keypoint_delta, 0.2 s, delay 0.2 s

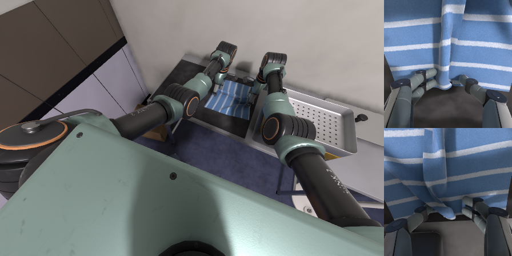R 325 573 468, 0 100 1, 44 -1 90, 55, tips 0 -37 146, 12 35 147, -12 35 146. L 149 572 539, 2 100 4, -44 4 -90, 43, tips 0 30 145, 12 -30 147, -12 -30 146. Base. Camera 1393, 0 89 45, 100 0 0

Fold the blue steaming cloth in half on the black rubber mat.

R502503502503499510491502484t500508500i500493500m500494500 L502504502507498517488501476t500494500i500508499m500509500
